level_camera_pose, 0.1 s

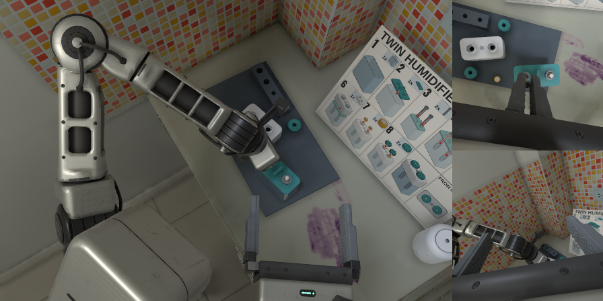R 66 563 119, 5 10 99, 98 17 -7, 110. L 49 899 328, 33 93 18, 46 0 -89, 8. Base. Camera 1108, -5 94 34, 100 5 0
R517641280505510599598517493110 L512725332533593518546500411008 B500500500

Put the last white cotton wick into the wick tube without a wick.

L513727332533593518546500411006
